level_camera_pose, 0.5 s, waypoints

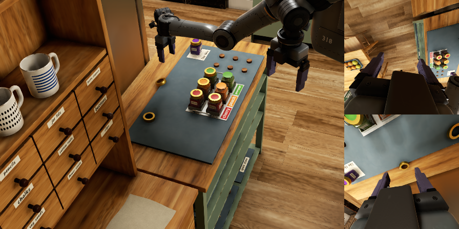R -118 1139 1667, -1 100 0, -60 -1 -80, 70. L 266 780 984, 0 100 0, -65 0 76, 94. Base. Camera 1333, -6 67 74, 100 8 0
R470785667499600500440499420070 L566695496500600500435500576094 B500500500

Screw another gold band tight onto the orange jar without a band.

R459781673498600501462500408070
